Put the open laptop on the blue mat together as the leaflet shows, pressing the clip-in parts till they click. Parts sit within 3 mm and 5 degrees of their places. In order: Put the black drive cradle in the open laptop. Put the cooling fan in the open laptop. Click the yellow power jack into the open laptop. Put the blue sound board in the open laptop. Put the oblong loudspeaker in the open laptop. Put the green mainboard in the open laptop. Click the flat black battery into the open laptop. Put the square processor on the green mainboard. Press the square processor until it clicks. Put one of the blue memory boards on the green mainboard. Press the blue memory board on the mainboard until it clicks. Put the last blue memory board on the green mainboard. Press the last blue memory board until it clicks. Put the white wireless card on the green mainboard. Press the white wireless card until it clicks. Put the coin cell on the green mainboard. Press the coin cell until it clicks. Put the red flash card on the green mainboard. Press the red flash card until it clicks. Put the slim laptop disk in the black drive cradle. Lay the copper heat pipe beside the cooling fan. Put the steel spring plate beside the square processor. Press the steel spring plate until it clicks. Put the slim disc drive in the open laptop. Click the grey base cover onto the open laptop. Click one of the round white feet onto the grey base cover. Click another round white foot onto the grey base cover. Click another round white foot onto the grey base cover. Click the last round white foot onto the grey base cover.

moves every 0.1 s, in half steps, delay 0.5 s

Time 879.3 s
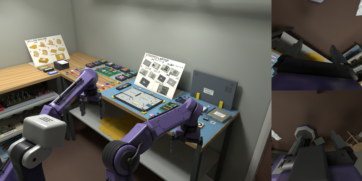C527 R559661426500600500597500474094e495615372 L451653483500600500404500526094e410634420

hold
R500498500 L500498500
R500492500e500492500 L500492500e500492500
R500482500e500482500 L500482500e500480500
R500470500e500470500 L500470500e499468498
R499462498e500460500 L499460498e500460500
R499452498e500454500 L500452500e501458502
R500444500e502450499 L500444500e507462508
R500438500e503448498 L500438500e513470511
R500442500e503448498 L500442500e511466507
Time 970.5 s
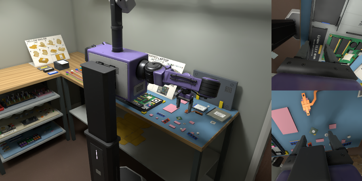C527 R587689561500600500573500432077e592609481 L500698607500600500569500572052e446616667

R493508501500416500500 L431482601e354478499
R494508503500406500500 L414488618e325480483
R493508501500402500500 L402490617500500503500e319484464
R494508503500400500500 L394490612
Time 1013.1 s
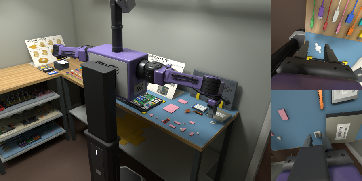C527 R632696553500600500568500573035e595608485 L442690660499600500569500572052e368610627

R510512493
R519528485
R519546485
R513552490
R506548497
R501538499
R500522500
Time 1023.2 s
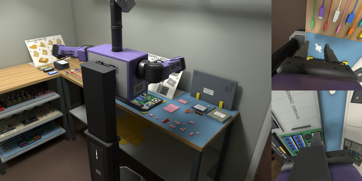C527 R526701641499600501569500572000e573614578 L441690660499600500569501572052e369610627

hold
R512490480500498500532
R525482456500494500500e539486471
R548482420500486500500e569478442
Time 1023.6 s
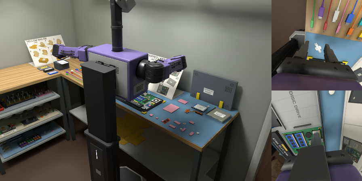C527 R526698641498600502569500572000e574612578 L442689659499600500569500572052e369610627

R565490389500478500500e586484413
R578498368499472499500e591482395
R583500361499468499500e585486381
R581504360499466499500e574490372
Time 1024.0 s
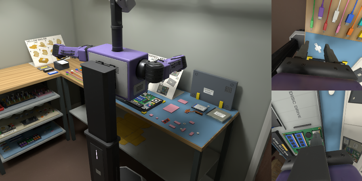C527 R527697639498600502569500573029e577611575 L441690660499600500569501572052e369610627

R580502361499464499500e566492358
R580502361496462499500e553492351
R581502360496460499500e538500338
R581502360497460497500
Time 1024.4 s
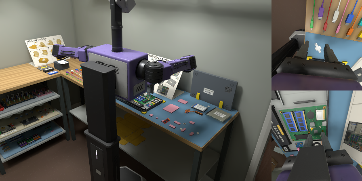C527 R536695624498600502560500580032e588608564 L442689660499600500569500572052e368610627

R581502360499462499500
R581502360499462499500
R580502361499464499500
R580502364497468497500
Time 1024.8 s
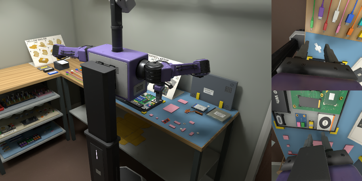C527 R552695596498600501539500592032e602607532 L441690660499600500569500572052e368610627

R575502368497472497500
R562502389499478499500
R548502414499484499500e418512401
R529502449
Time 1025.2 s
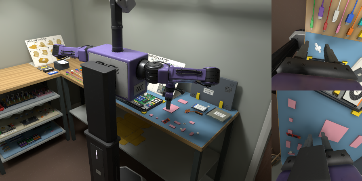C527 R565695574499600501519499598032e602607506 L442690660499600500569501572052e368610627

hold
hold
hold
hold
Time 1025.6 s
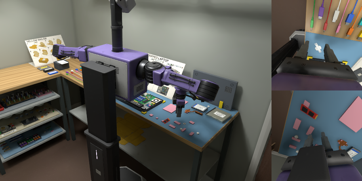C527 R579696550499600501500499600032e583612469 L442689659499600500569500572052e368610627

hold
hold
hold
R511516500500498500500
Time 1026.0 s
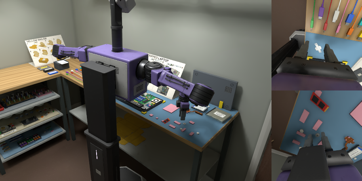C527 R582696545500600500498500600032e580611467 L442690660499600500569501572052e368610627

R520532500
R521548499
R518552499
R510548499
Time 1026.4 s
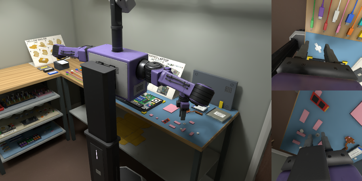C527 R582696545500600500498500600032e581611467 L442689660499600500569500572052e368610627

R504536499
R500520500
hold
R500504500
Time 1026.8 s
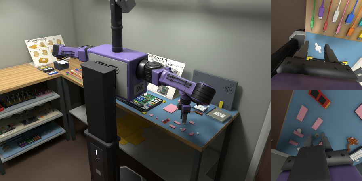C527 R585702545500600500497500600032e583611469 L442690660499600500569500572052e368610627

hold
hold
R500504500500500500481
hold
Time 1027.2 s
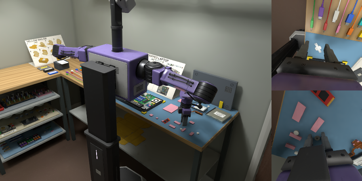C527 R586707545500600500497500600032e586611472 L441689660499600500569500572052e368610627

hold
hold
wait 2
R499476501500500500490
R493450510
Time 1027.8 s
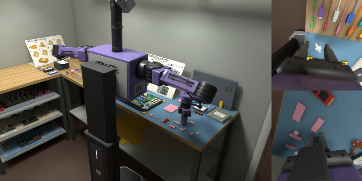C527 R585707545500600500497500600019e586611472 L441690660499600500569500572052e368610627

R471434542500502500500
R442440576500506500500
R422458606500508500500
R414478618499510501500
R411492623500510500500
R408498623501512501500e558480697
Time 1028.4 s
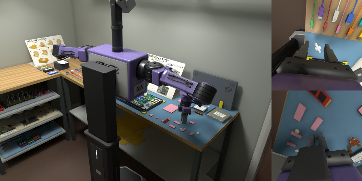C527 R585702546500600500497500600018e584611470 L442690660499600500569501572052e368610627

R406500622501512501500e533488697
R406500622501512501500e507496688
R406498625501512501500e486500681
R406500625501512501500e468504665
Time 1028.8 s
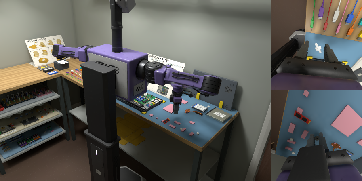C527 R572695564500600499502501600018e596609487 L442690660499600500569500572052e368610627

R408500626501512501500e454508654
R408500623501512501500e440510642
R409500625503512500500e430510632
R408500623503510500500e419516621 Le497502497
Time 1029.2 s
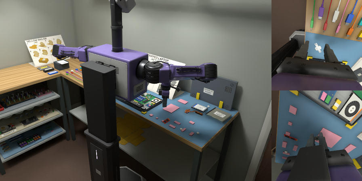C527 R555695586501600499509501600018e603606523 L442689660499600500569500572052e368610627

R409504622503510500500e412524608
R415508616501508501500e408524595
R432520594e421526571
R452524569e440528547 Le501502499
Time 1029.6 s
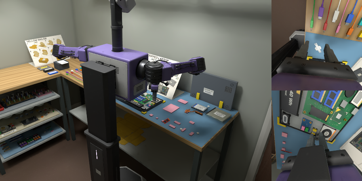C527 R539695608500600499517501599018e596607552 L442690660499600500569501572052e368610627

R475518538
R491508517
hold
R503500500501502501500
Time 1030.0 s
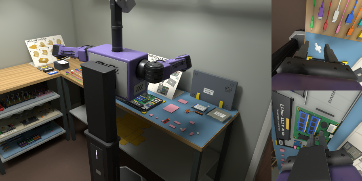C527 R522697631501600499523501597018e576611576 L441690660499600500569501572052e368610627

hold
hold
hold
hold
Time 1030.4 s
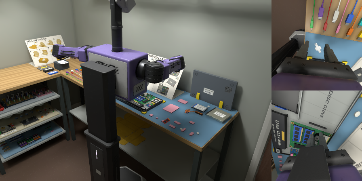C527 R518699635500600500523500597018e572614579 L442690660499600500569500572052e368610627

hold
R503504500
R504508501
R504510501
R501510501
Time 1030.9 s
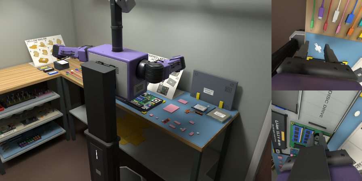C527 R518699635500600500523500597018e572614579 L442690660499600500569501572052e368610627

R500508500
R500506500
hold
hold
R500502500500500500510
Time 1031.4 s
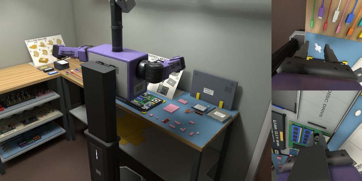C527 R519700636500600500523500597018e572614579 L442690660499600500569501572052e368610627

R500500500500500500509
hold
hold
R500494500
R500490500
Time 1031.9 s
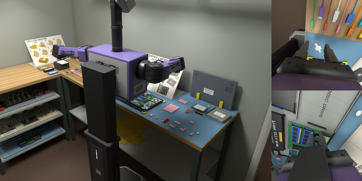C527 R519701636500600500523500597018e572615579 L441690660499600500569500572052e368610627

R500490500
hold
hold
hold
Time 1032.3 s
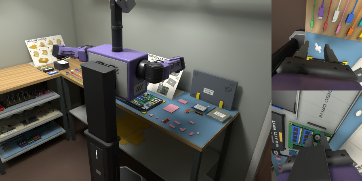C527 R519701636500600500523500597027e572615579 L442690660499600500569501572052e368610627

R500500500500500500473
hold
hold
hold
hold
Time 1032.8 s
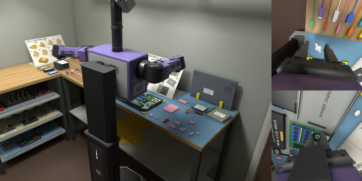C527 R519700636500600500523500597027e572614579 L442690660499600500569501572052e368610627

hold
R506502497
R510506496
R510512496
R504516499
R501520499
R500524500e497518500
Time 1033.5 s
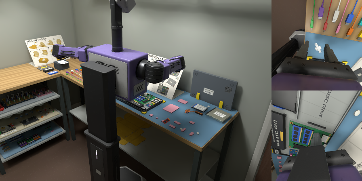C527 R519700636500600500523500597000e572614579 L442690660499600500569501572052e368610627

R500526500e496522499
R501528499
R501530499
R501526499
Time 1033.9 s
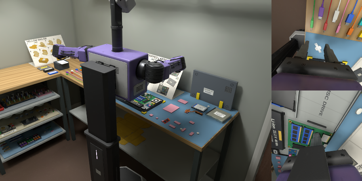C527 R520701635500600500523500597000e573614578 L442689660499600500569500572052e368610627

R501514499
R501498499
R501484499
R500474500
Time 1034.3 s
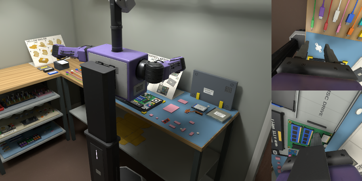C527 R520701635500600501523499597000e573615578 L441689659499600500569500572052e369610627

R500474500
R499486499
hold
hold
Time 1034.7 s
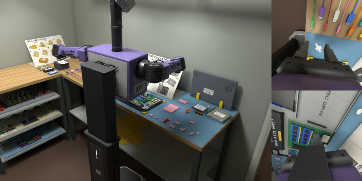C527 R520701635500600500523500597000e573614578 L441690660499600500569501572052e368610627

hold
R513488482501502501540e521496485
R529478461501506504540e547488462
R558478427503512509540e580480430
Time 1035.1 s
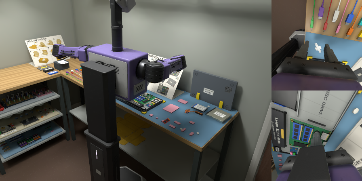C527 R520697635500600500523500597000e573612578 L441689660499600500569500572052e368610627

R578488402504518516540e600484394 Le500502500
R591498381505524520532e609494360
R589496374507528524500e601498334
R582500367510530524500e585504312
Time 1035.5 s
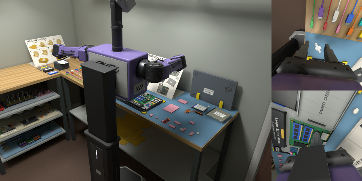C527 R521697634500600501524500597012e577611575 L441690660499600500569501572052e368610627

R575500365510532524500e564512290
R566498361512532524500
R560500358512532524500
R551500355514530523500
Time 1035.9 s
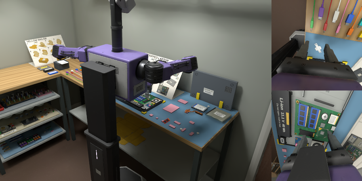C527 R534694617491599505535499594072e595609553 L442689660499600500569500572052e368610627

R546502352512530521500
R542504353512526519500
R539510362511522514500e370486303
R531522389507516510500e390482367
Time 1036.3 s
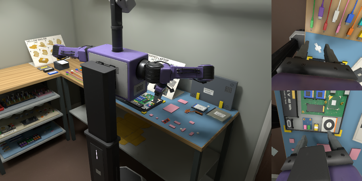C527 R548694593477596515553499585072e603611514 L442690660499600500569501572052e368611627

R524532418
R515528455
R509516480500500500500
hold
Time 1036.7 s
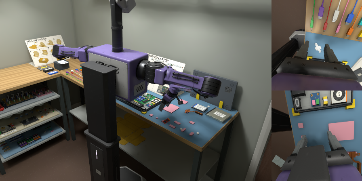C527 R555694571470592526565500576072e593611482 L442689660499600500569501572052e368611627

hold
hold
hold
hold
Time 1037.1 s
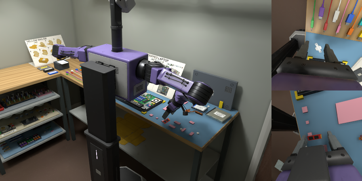C527 R560698554468589532571500571072e577608464 L441689659499600500569500572052e368610627

hold
R493510496494502497500
R486520491490504493500
R485526490487502490500
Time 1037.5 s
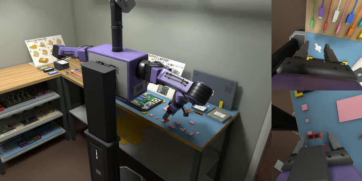C527 R560698554468589532571500571072e577608463 L441689660499600500569500572052e368610627

R490526493489502489500
R494522494492500491500
R497520497
R499516499
